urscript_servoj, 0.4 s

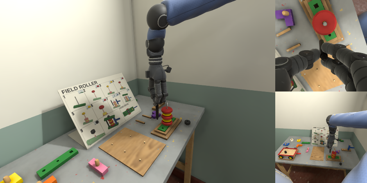R joints 121 13 -111 107 -69 24 -6, 673 76 171, 1 0 -100, -98 -17 -1, 0, tips 0 -12 176, 15 10 178, -15 11 178. Torso joints 568. Base. Camera 124 276 423, 93 -19 -32, -22 -97 -7
servoj([2.1141, 0.2230, -1.9286, 1.8759, -1.1981, 0.4230, -0.1082])
rq_move(255)
set_thumb([0.000, -0.012, 0.176])
set_index([0.015, 0.010, 0.178])
set_middle([-0.015, 0.011, 0.178])
set_torso([0.568])
set_base([0.000, 0.000, 0.0000])

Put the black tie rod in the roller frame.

servoj([2.0849, 0.2318, -1.9403, 1.9101, -1.1810, 0.3874, -0.0849])
set_thumb([0.000, -0.008, 0.174])
set_index([0.015, 0.006, 0.176])
set_middle([-0.015, 0.007, 0.177])
set_base([0.000, 0.000, 0.0004])
